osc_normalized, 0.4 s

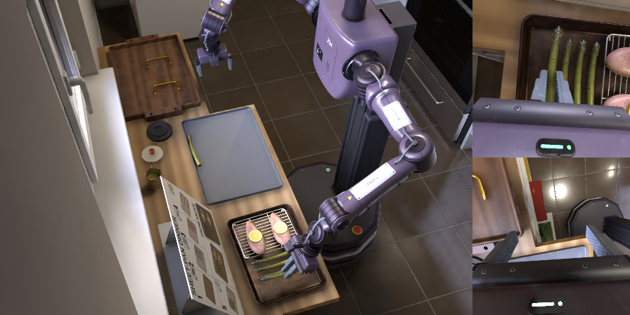R 468 -265 153, -10 -15 -98, -99 5 9, 110. L 457 608 64, 47 3 -88, 7 -100 0, 12. Base. Camera 803 1324 1592, -16 -61 -78, -96 26 -1

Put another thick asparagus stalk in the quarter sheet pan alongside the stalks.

[0.000, 0.000, 0.000, 0.000, 0.000, 0.000, -1.00, 0.000, 0.001, -0.069, 0.000, 0.000, 0.000, 0.85, 0.000, 0.000, 0.000]
